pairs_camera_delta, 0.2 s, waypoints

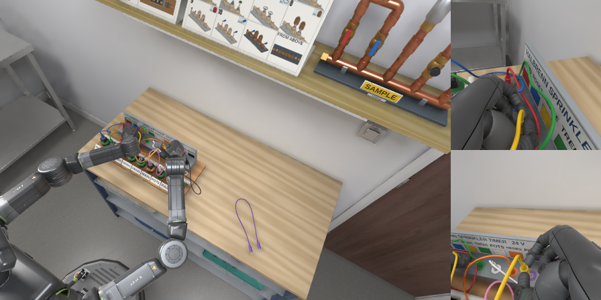R -273 -4 1180, -67 6 74, 52 -68 52, 2, tips 18 34 107, 18 56 109, 6 45 63, -10 43 56, -22 42 51. L -438 -85 1334, 26 -4 96, 85 48 -21, 0, tips 21 -37 105, 21 -50 101, 6 -45 63, -10 -43 56, -22 -42 51. Base. Camera 2035, 10 -55 -83

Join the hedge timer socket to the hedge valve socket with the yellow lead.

R: position x=+0 y=-1 z=+1 rotation rx=-0.1 ry=+0.0 rz=+0.0 grip=-2 thumb thumb_x=+1 thumb_y=+13 thumb_z=-7 index index_x=+3 index_y=-13 index_z=-9 middle middle_x=+0 middle_y=+0 middle_z=+0 ring ring_x=+0 ring_y=+0 ring_z=+0 little little_x=+0 little_y=+0 little_z=+0 | L: position x=+0 y=+2 z=+2 rotation rx=+0.0 ry=-0.1 rz=+0.0 grip=+1 thumb thumb_x=-3 thumb_y=-2 thumb_z=-1 index index_x=-1 index_y=-5 index_z=+5 middle middle_x=+0 middle_y=+1 middle_z=+5 ring ring_x=+0 ring_y=+1 ring_z=+2 little little_x=+1 little_y=+2 little_z=+2
